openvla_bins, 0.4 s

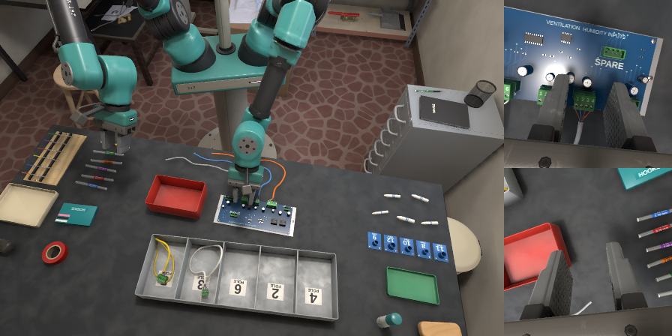R -366 -61 796, -19 89 42, -94 -29 19, 35. L -24 87 887, -9 86 50, -98 -15 10, 35. Camera 851, -1 -53 -85

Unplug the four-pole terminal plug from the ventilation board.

128 128 128 128 128 128 96 128 132 135 128 128 128 96
